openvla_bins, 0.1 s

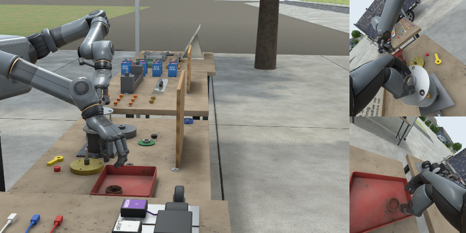R -182 127 1319, -1 97 26, 77 17 -62, 39, tips 17 19 123, 26 75 125, 6 75 124, -13 41 67. L -285 -39 1667, -1 97 25, -4 -25 97, 33, tips 16 -23 123, 26 -73 124, 6 -72 124, -13 -42 57. Base. Camera 591, 1 -96 -27

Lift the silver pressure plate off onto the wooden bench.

128 128 128 128 128 128 105 128 128 128 128 128 128 128 128 128 128 128 128 137 122 125 128 128 128 48 128 128 128 128 128 128 128 128 128 128 128 128 128 128 128
